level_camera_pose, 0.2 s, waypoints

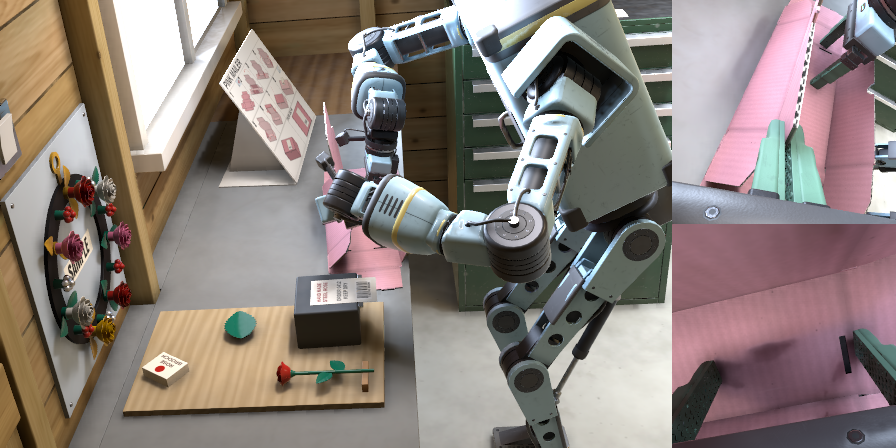R 3 904 1736, -23 97 -1, -4 0 100, 104. L -43 796 1497, -5 57 82, 97 -16 17, 2. Base. Camera 920, -4 48 87, 100 8 0
R501726684477597499496500600104 L489699624495557582597484517002 B500500500

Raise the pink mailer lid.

R501728684478598499496500600104 L484697625501559581593470520000
